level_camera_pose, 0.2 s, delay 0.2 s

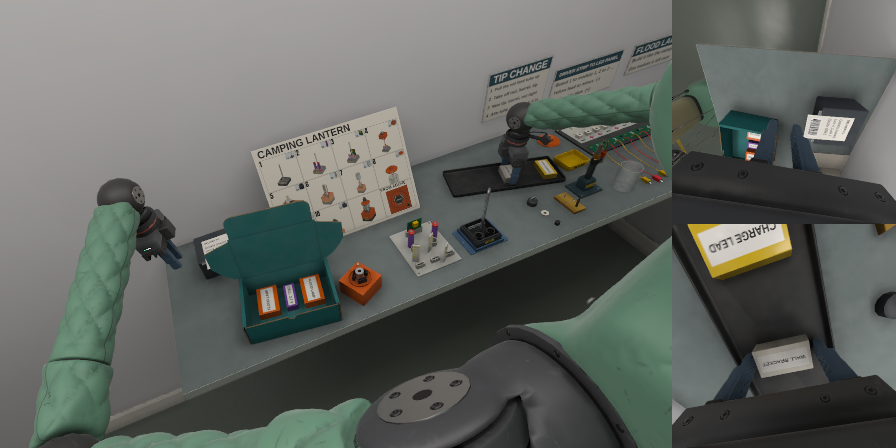R 485 904 1099, 0 100 0, 3 0 -100, 78. L -462 723 649, 17 99 4, -22 0 97, 20. Base. Camera 1805, -7 70 71, 99 10 0
R621726525500600500503500400078 L384681412517599504478500597020 B500500500

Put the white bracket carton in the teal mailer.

hold
